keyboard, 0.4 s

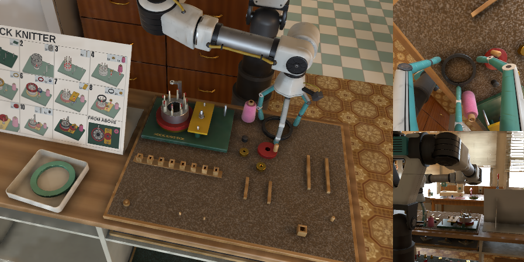R 274 759 750, 0 100 0, -96 0 -29, 104, tips 0 -58 200, 51 29 200, -50 29 200. Base. Camera 1583, 3 72 69, 100 -4 0

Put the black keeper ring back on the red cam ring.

> x12 thumb 0 6 0 index -6 -3 0 middle 6 -3 0
